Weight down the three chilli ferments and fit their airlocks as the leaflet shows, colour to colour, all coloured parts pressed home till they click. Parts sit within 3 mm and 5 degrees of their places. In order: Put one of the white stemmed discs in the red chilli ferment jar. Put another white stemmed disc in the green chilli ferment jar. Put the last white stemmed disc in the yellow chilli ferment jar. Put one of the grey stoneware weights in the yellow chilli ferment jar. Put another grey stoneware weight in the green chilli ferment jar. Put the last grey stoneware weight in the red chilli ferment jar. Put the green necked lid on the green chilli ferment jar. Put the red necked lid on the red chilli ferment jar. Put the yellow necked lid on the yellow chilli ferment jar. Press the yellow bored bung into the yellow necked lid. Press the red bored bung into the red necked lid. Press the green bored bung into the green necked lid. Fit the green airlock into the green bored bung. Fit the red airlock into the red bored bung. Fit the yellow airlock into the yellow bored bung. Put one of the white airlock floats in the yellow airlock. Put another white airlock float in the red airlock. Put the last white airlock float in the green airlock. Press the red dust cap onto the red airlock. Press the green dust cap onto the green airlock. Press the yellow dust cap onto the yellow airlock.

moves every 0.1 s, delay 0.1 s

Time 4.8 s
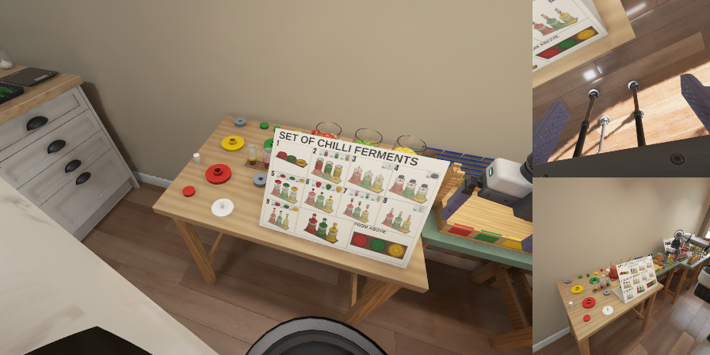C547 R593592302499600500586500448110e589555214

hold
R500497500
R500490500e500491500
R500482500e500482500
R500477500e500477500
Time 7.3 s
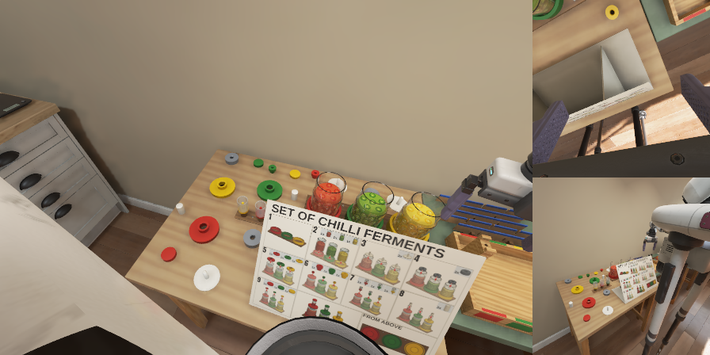C547 R593592302499600500586500448110e588555211

B538517499
B527513500
B516508500
hold
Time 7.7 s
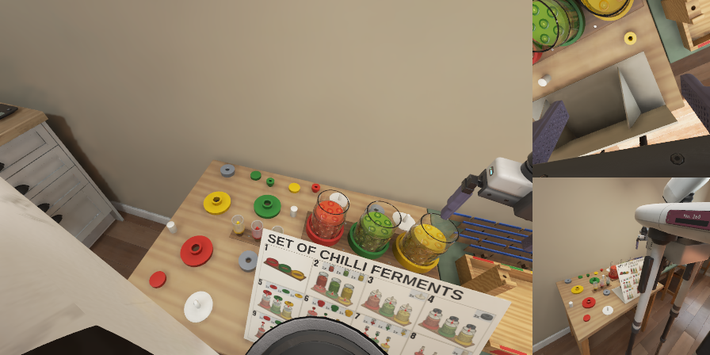C547 R593592302499600500586500448110e588554213

hold
hold
hold
hold
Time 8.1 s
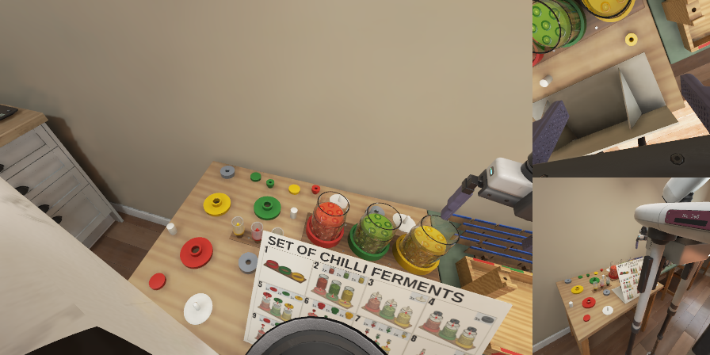C547 R593592302499600500586500448110e589555215

hold
hold
R489497502500500500460
R475495505500500499460
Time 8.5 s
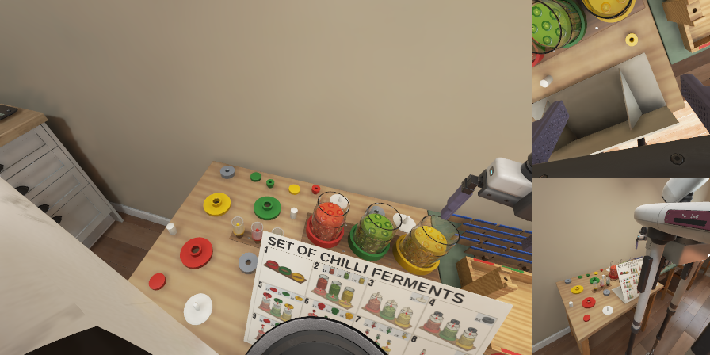C547 R593592302499600500586500448110e589555215

R458496509500500499460
R446498511
R438499512e500484517
R435500512500500501460
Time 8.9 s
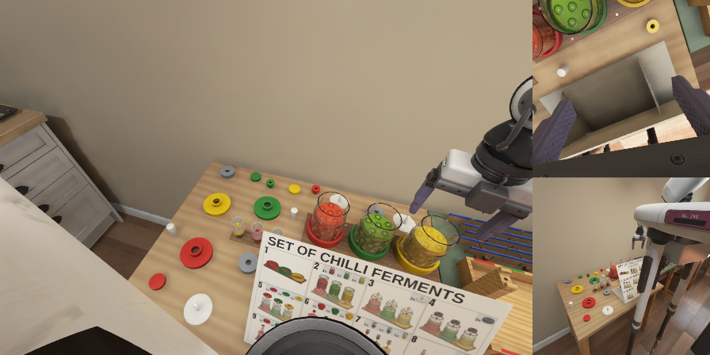C547 R574590306501600500586499448087e589551218

R434501511500500501460
R433502510501500501468
R433503510501501501500e504494543
R433504509500503501500e505500554
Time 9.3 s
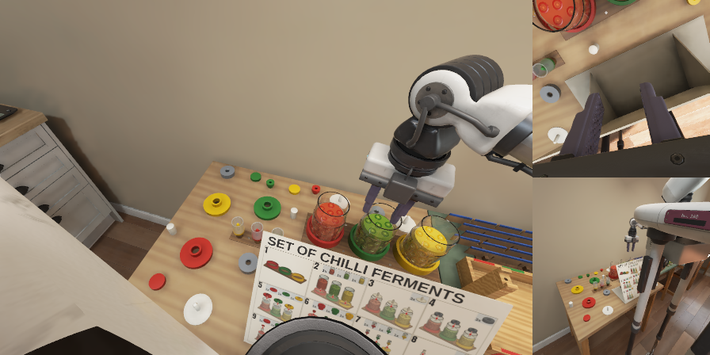C547 R547591310501600500585499448034e588543229

R433505508500508501500e502502561
R433505507500514501500e496500566
R433505506501518501500e491504572
R433506504501521501500e484503574
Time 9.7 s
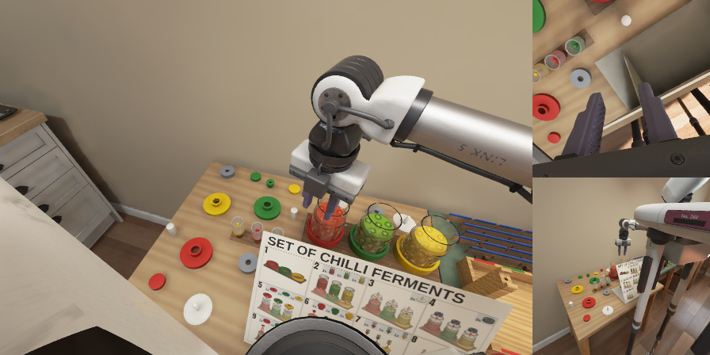C547 R519592314501600500577499436034e589543254

R433508502500524502500e476505575
R433509500500526501500e467504575
R433511496500526501500e460508574
R434514491501526501500e453508568
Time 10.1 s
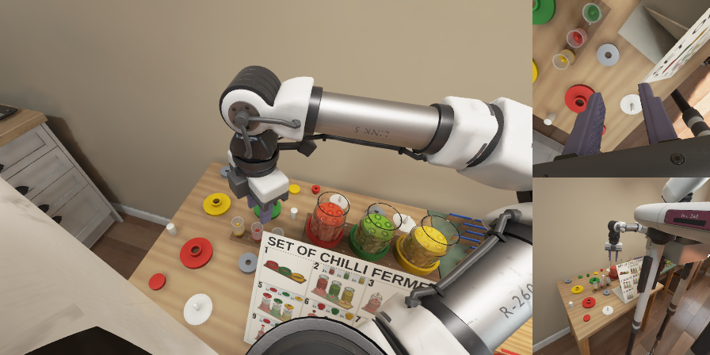C547 R491596314501600500550499414034e579544285

R437519485501527502500e450508559
R441524479500526502500e446510552
R449532474500524501500e449508543
R459540470500523501500e451513536
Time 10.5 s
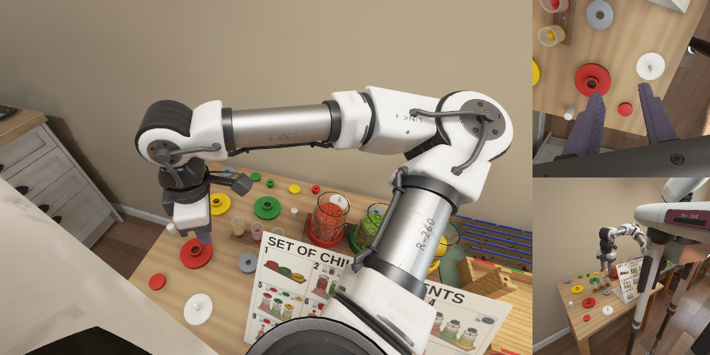C547 R466605307501600500515500401034e559547311

R470549470500521501500e458521531
R479556473500517501500e463522525
R486561478500511501500e468521519
R492562483500506501500e475526516
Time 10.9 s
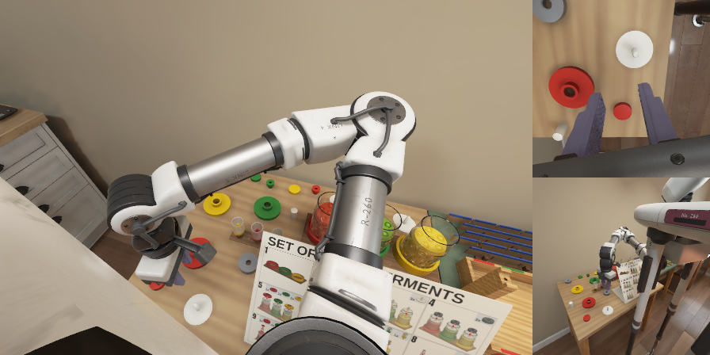C547 R454626295501600500488500401034e540553324

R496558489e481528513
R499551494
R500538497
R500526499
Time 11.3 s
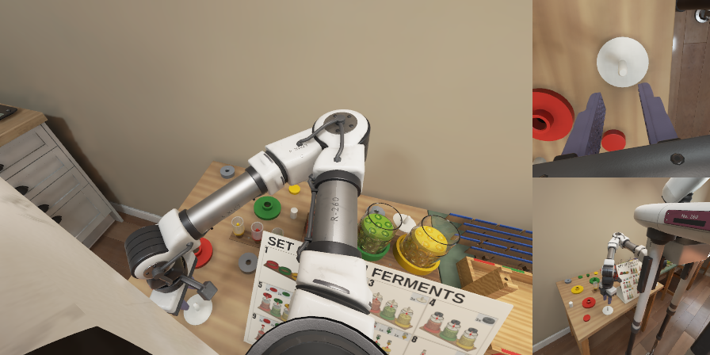C547 R453649291501600500485500401034e531564330

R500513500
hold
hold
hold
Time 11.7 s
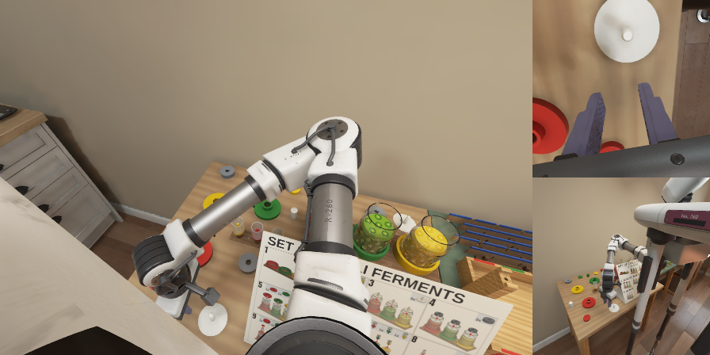C547 R453654291500600500485500401034e529568331

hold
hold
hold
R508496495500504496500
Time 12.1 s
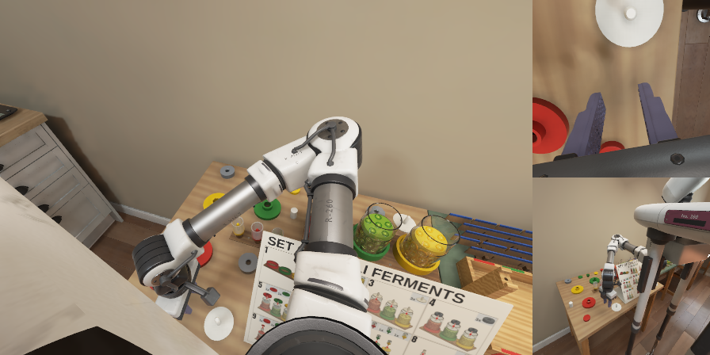C547 R453654291500600500485500401034e529568331

R518493490498509491500
R527494484497516488500
R532499482496520487500
R526504486497516491500
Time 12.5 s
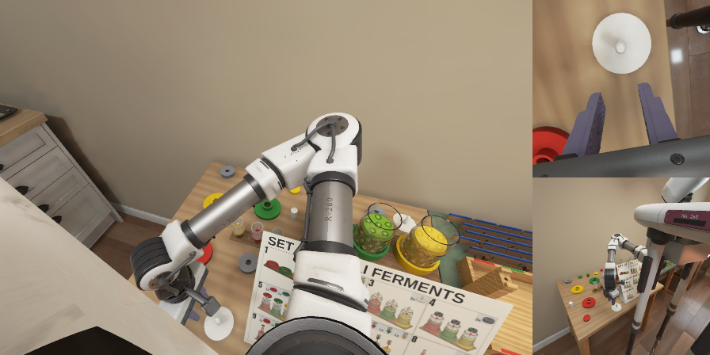C547 R461652286513599496469500405034e529566331

R516507493498509496500
R507505497
hold
hold
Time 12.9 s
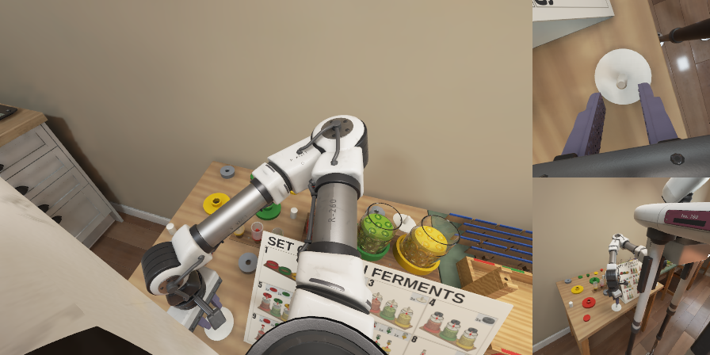C547 R467654283518598492457500409034e531567330

hold
R503510499
R506520497
R505523496
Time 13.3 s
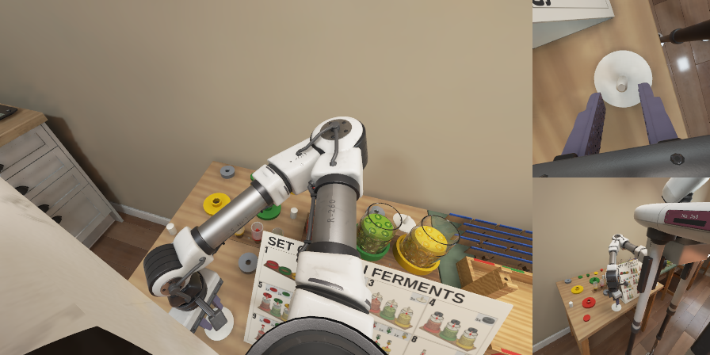C547 R468656283518598492458500409034e531568331

R503520498500501500466
R501512500
R500505500
hold
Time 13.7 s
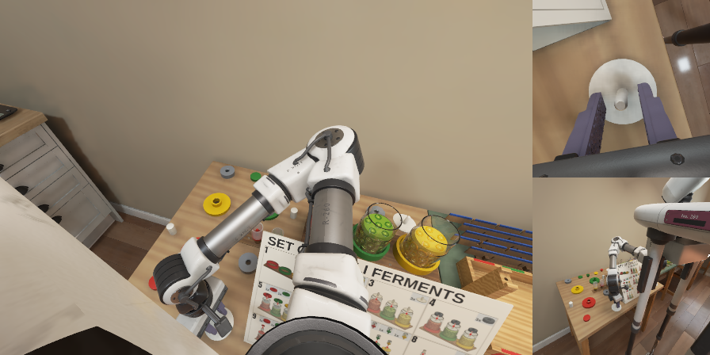C547 R469663282518598491457500410025e531573331

hold
hold
R500498501
R500491503
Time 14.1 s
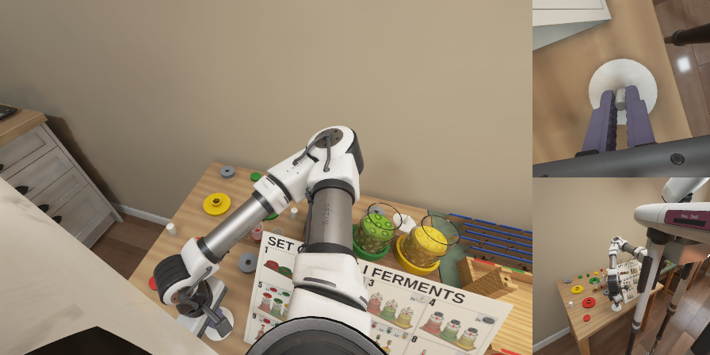C547 R469663282518598491457500410010e531573331

R500483508
R502475521
R504470535
R507466544
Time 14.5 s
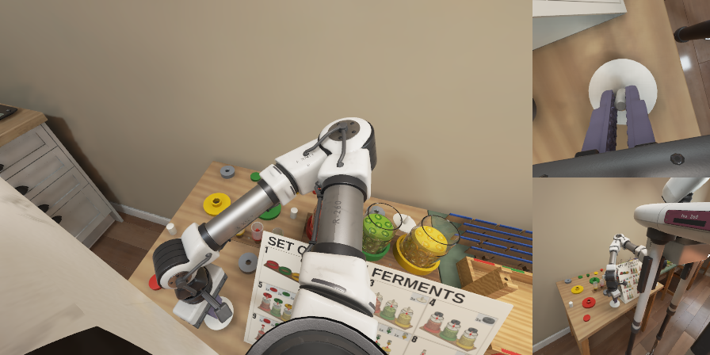C547 R470655288518598491457500410010e535567329

R510464549
R515464551
R520465550
R526466548501498499500
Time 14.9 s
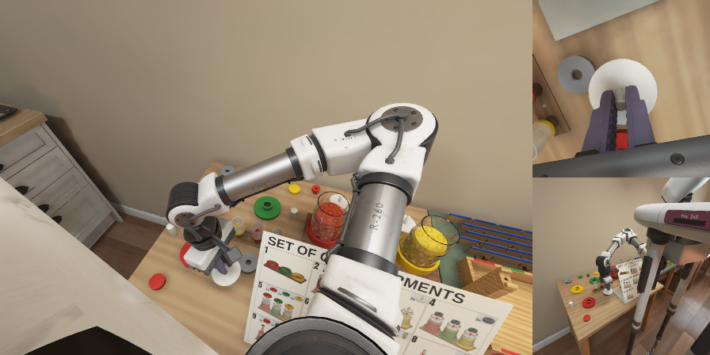C547 R475640309517598491457500410010e549556321

R531467546501497499500
R538469542500494500500
R545472537500491500500
R551475532500488499500
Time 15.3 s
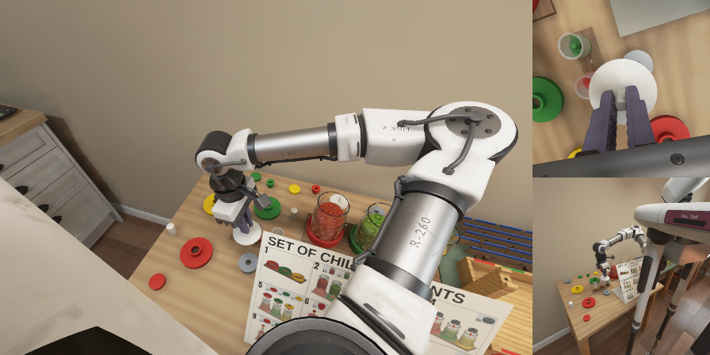C547 R489627327518598493463500407010e562549310

R554477527500487499500
R557480523500487499500
R559483520500488499500
R561487516500491499500
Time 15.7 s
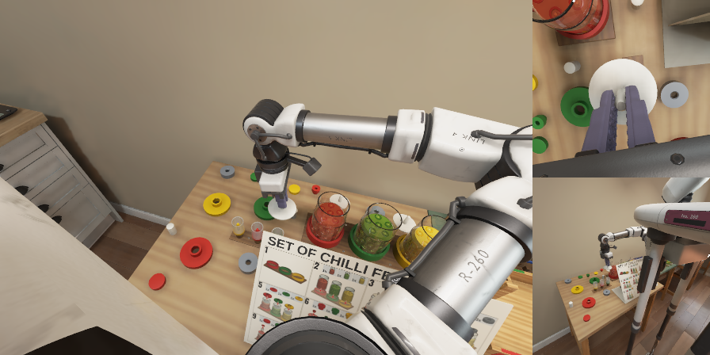C547 R512618338519598496480500402010e575548294

R561490513500495499500
R556495510
R547500507
R533507504
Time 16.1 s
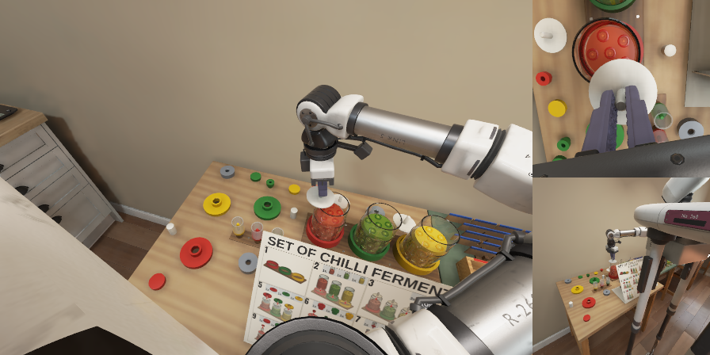C547 R536614343520598497487500401010e585549279

R520510502
R509507501
hold
hold
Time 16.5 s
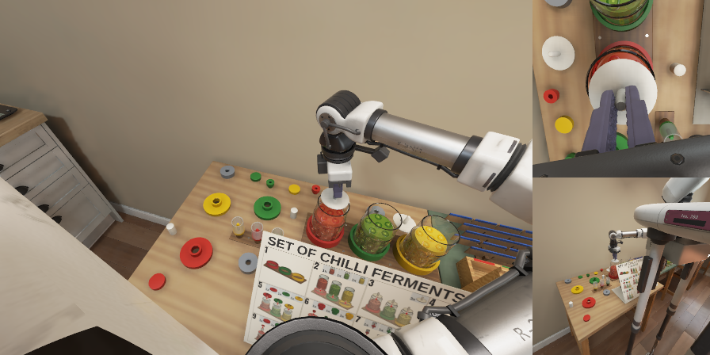C547 R544617344520598497487500401010e587551274

R499500500
hold
hold
R502508501
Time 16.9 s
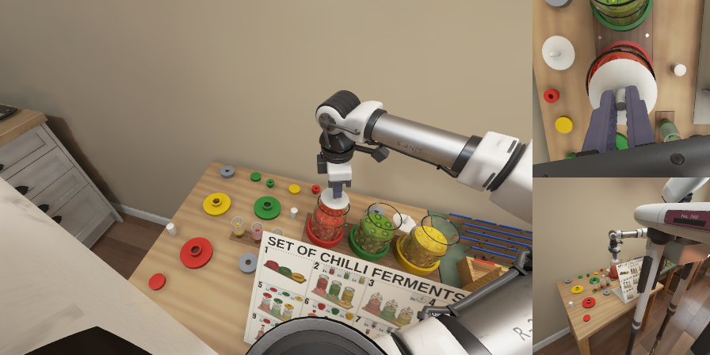C547 R544617344520598498487500401010e587551274

R504515502
R503521502e504516503
R501523501e504515503
R500525500
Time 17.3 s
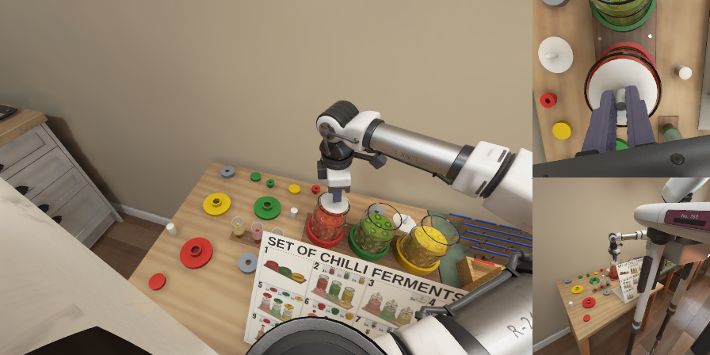C547 R545624345520598497487500401010e588555275

R500525500
R500522500
R500516501500499500515
R500509500
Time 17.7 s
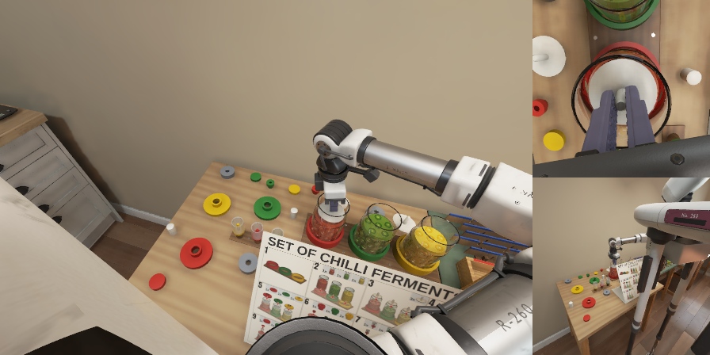C547 R545634345520598497487500401010e589560277

hold
hold
hold
hold
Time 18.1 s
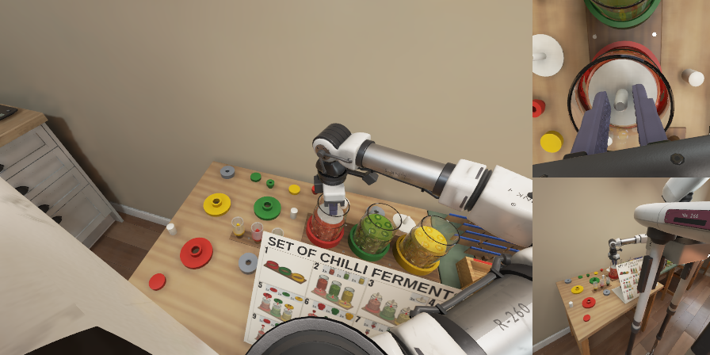C547 R545635345520598498488500401025e589561277

R500498500
R500491500
R500485500
R500483500
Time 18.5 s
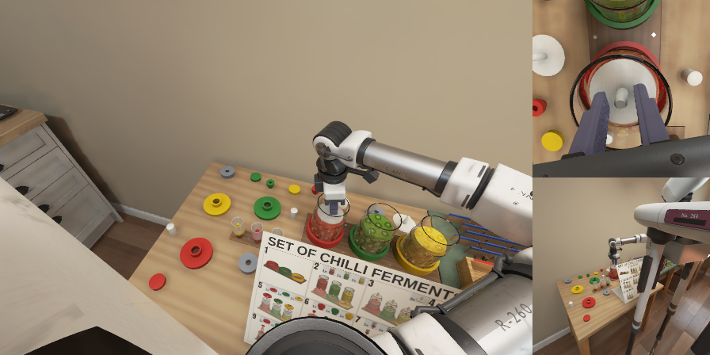C547 R545633345520598497488500401025e589560277

R500485500
R500491500
hold
hold
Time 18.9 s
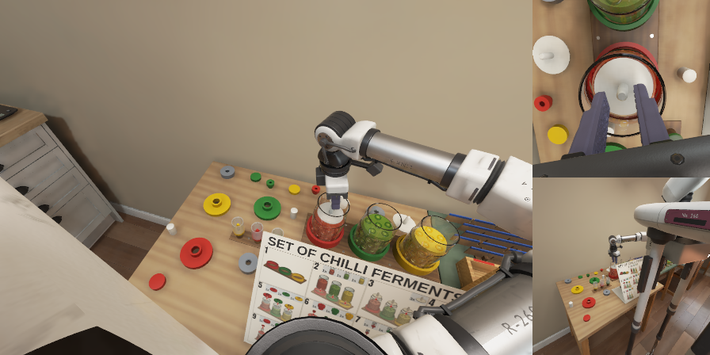C547 R545628345520598498488500401025e589557276

hold
R504495508500501502508
R509491517501501504500
R516493530501500506500
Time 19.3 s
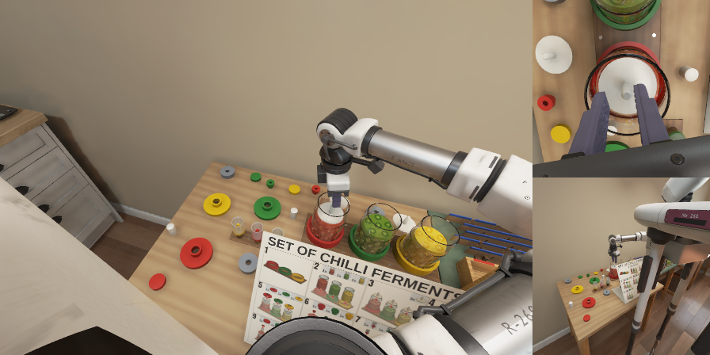C547 R546627347518598498487500401025e589557276

R523499541501500507500
R526511545501500508500
R525523543501500508500
R523537537502500507500
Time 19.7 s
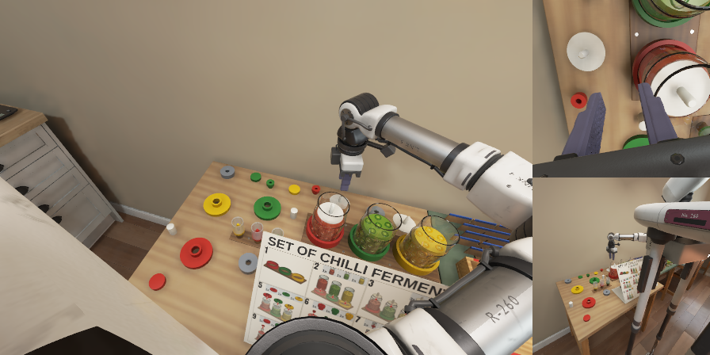C547 R555629363508600498487500401033e588562281

R519546530502500506500
R514549520501500504500
R509545512
R505535506501500500500
